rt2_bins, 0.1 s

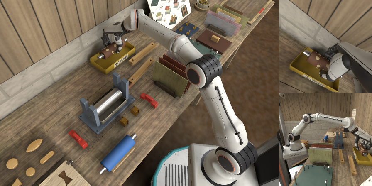R 639 -587 91, 5 -3 -100, 82 -57 6, 50, tips 22 32 176, 34 103 178, 9 103 178, -15 60 80, -31 60 72. Base. Camera 449 299 915, 1 -58 -82, -99 -9 5

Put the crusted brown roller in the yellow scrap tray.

0 128 128 128 127 128 128 189 128 128 128 128 128 128 128 128 128 128 128 128 128 128 128 128 128 128
